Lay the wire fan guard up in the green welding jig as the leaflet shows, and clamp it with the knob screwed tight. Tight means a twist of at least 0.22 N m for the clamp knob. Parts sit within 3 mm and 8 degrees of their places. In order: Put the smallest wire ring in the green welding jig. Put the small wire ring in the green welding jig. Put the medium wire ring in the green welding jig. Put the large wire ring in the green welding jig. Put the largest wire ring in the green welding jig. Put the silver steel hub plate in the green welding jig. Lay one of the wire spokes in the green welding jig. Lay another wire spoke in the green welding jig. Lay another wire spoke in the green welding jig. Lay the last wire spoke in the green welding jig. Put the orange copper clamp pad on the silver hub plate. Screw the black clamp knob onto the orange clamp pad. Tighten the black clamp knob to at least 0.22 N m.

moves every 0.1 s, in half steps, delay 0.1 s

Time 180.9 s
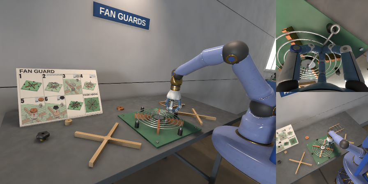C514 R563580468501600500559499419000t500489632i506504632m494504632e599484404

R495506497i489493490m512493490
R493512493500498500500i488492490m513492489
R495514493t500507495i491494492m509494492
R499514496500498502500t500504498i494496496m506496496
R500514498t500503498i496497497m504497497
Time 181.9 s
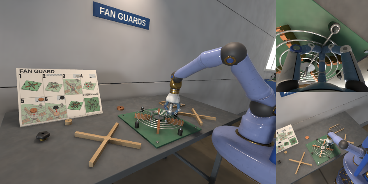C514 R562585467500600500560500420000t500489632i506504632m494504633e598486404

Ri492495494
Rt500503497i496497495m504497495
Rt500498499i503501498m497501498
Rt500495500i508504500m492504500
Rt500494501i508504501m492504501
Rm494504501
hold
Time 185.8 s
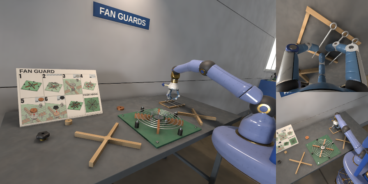C514 R581581546499600499581501559020t500482632i516509633m484509632e608505471

R502536502
R502538502500502500500
R502536500
R500528500
R500516500502500500500
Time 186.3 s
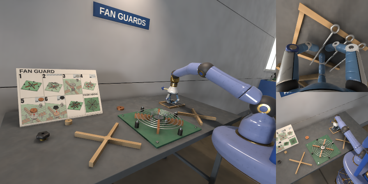C514 R581590546500600500581500558020t500482632i516509633m484509632e607508471

hold
hold
Rt500503500i498499500m502499500
Rt500505500i496497500m504498500
hold
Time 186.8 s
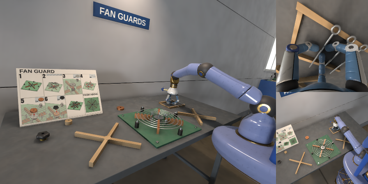C514 R581592546500600501581500558018t500484632i515509633m485509633e606509471

Rt500504500i496497500m504497500
Rt500504500i496498500m504497500
Rt500504500i495498500m504497500
Rt500499500i495497500m505497500
Ri495497500m505497500
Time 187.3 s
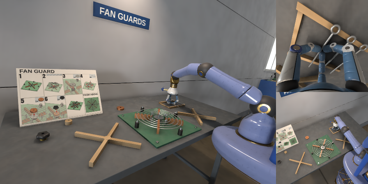C514 R581591546500600501581500558006t500489633i509506633m490506633e606509471

Ri495496499m505497499
Rt500505498i495497496m505497496
Rt500513491i486492486m514492486
Rt500519486i479488476m521488476
Rt500520484i477486473m523487473
Rt500517488i480488479m520488479
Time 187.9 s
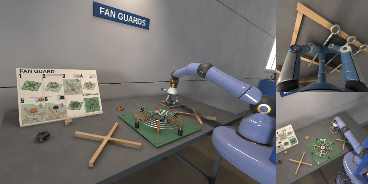C514 R581591546500600501581500558000t500489631i505504632m494504632e606509471

Rt500514490i483489483m518489483
Rt500512492i485490486m515490486
Rt500509494i488492489m512492489
R502498500t500507496i492494493m509494493
R500484500t500504498i495496496m505496496
R498464498t500502499i497497498m503497498
R493436493
R484420480t500503498m504497496
R466426459t500504498i496496496m505497496
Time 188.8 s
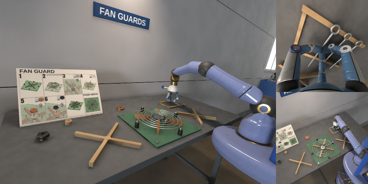C514 R581584546500600501581500558001t500489632i505504632m494504633e607505470

R450446438t500505497i495496495m506496495
R437470422i494496495e469472440
R434488416t500506497i493495494m507495494
R434498414t500506496m508495493
R436500416t500507496i492494493
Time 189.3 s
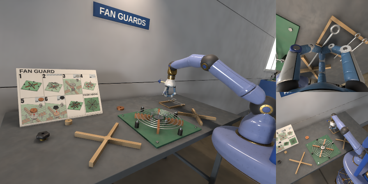C514 R568572529500600501581500558001t500490632i505504632m494504632e602496456

R434500416498498498500t500507495i491494492m509494492
R432500415t500508495m510494491
R434500416i490493491
R436500416500500500500t500509494m511493490
R434500416i489492490
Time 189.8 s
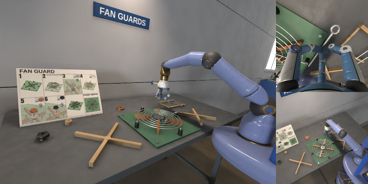C514 R550572507500600500581500559000t500490632i505504632m494504632e597493442

R432500415i488492489m512492489
R434502414t500510493m513492488
R437504418m513492489
R439514421t500507496i491494493m509494493e477520459
R447526430t500504498i495496496m506496496
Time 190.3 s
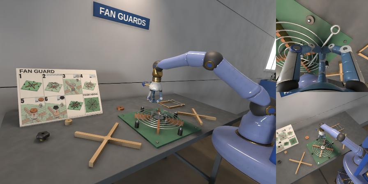C514 R533573485500600500581499559000t500490632i505505632m494504632e592494431

R463534454t500503498i497497497m504497497
R481534475i496496497
R492520491t500504498i495496496m505496496
Rt500505497i494495495m506496495
R500500500
